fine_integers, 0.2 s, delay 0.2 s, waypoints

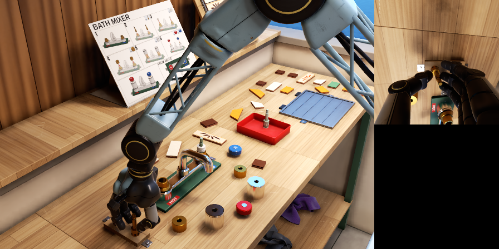R 716 210 62, 20 -1 -98, 98 -1 20, 16, tips 0 -21 176, 30 18 178, 0 18 178, -30 18 178. Camera 111 793 820, 52 -70 -49, -81 -59 -2
71639,21023,6243,21287,20990,2076,1606,0,-2102,17569,3034,1799,17814,0,1834,17814,-3034,1784,17818

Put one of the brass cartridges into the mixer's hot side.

71625,21032,5721,21334,20991,2120,0,0,-1355,17568,3034,1039,17817,0,1095,17825,-3034,1020,17822
